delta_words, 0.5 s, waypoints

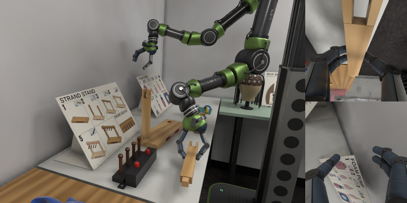R -79 82 1264, -57 82 5, -69 -51 51, 70, tips 0 -44 145, 12 43 147, -12 43 147. L 151 367 642, -10 92 -37, 95 -2 -31, 30, tips 0 22 145, 12 -24 147, -12 -24 147. Base. Camera 442, 1 25 97, 100 -3 0

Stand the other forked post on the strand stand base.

R right 1 up 1 open 1t500500500i500500500m500500500 L up 40 away 60 tipnear 7 cw 28 tipright 18 close 15t500476491i500522492m500522492 B500500500
